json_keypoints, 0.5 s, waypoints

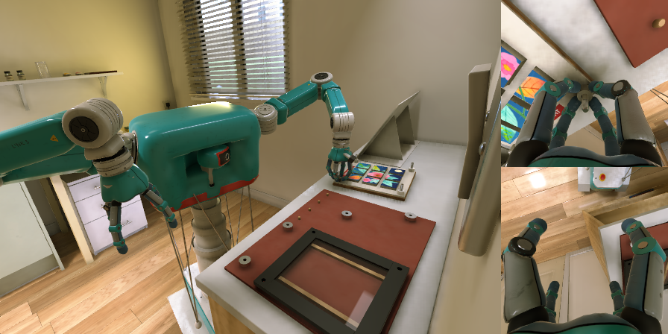R 397 -275 188, -4 13 -99, 71 70 6, 120, tips 0 -67 123, 66 0 123, 0 66 123, -66 0 123. L 315 431 34, 1 -1 -100, 33 -94 1, 19, tips 0 17 122, 16 0 123, 0 -16 123, -16 0 122. Base. Camera 889 -309 472, -79 48 -38, 54 83 -8
{"right": {"points": [402.1, -290.4, 306.9, 347.5, -323.9, 183.6, 446.9, -225.7, 192.4], "thumb": [0.0, -66.9, 123.3], "index": [66.4, 0.0, 123.4], "middle": [0.0, 66.5, 123.4], "ring": [-66.4, 0.0, 123.4]}, "left": {"points": [314.4, 431.7, 153.7, 321.6, 412.4, 33.8, 308.7, 449.6, 33.6], "thumb": [0.0, 16.8, 122.3], "index": [16.0, 0.0, 122.7], "middle": [0.0, -16.0, 122.7], "ring": [-16.5, 0.0, 122.4]}, "base": [0.0, 0.0, 0.000]}

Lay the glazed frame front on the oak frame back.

{"right": {"points": [498.2, -199.8, 271.3, 422.4, -186.4, 155.6, 560.1, -159.6, 153.5], "thumb": [0.0, -67.1, 123.0], "index": [66.3, 0.0, 123.5], "middle": [0.0, 66.4, 123.5], "ring": [-66.3, 0.0, 123.5]}, "left": {"points": [324.0, 419.5, 212.2, 337.8, 385.3, 92.8, 312.9, 450.8, 91.7], "thumb": [0.0, 35.3, 122.8], "index": [35.3, 0.0, 123.3], "middle": [0.0, -35.4, 123.2], "ring": [-35.2, 0.0, 123.0]}, "base": [0.3, 0.0, 0.000]}
